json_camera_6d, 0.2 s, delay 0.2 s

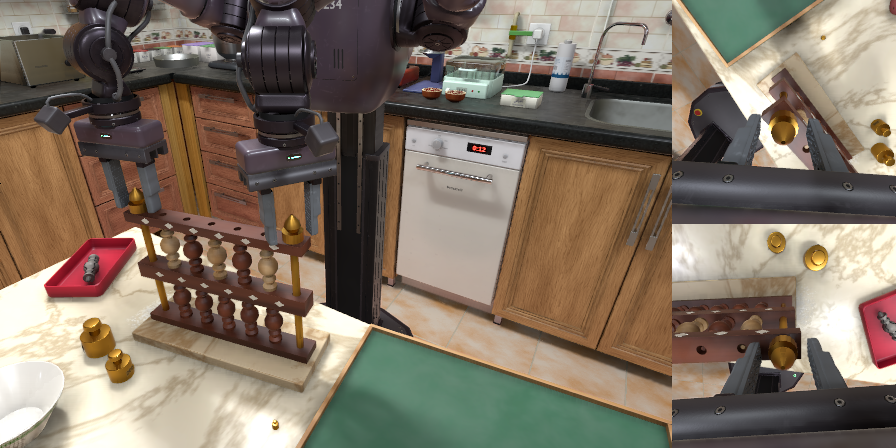R -297 -34 628, 1 88 48, -95 -14 27, 46. L -58 7 550, 1 88 48, -89 22 -39, 46. Base. Camera 512, -1 -87 -48
{"right": {"position": [-0.297, -0.034, 0.628], "rotation": [-0.306, 0.462, -0.832, -0.952, -0.144, 0.271], "gripper": 0.046}, "left": {"position": [-0.058, 0.007, 0.550], "rotation": [0.450, 0.428, -0.784, -0.893, 0.223, -0.391], "gripper": 0.046}, "base": [0.000, 0.000, 0.000]}

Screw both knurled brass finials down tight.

{"right": {"position": [-0.296, -0.034, 0.627], "rotation": [0.515, 0.412, -0.751, -0.857, 0.254, -0.448], "gripper": 0.046}, "left": {"position": [-0.058, 0.007, 0.550], "rotation": [0.968, 0.114, -0.224, -0.251, 0.471, -0.845], "gripper": 0.046}, "base": [0.000, 0.000, 0.000]}
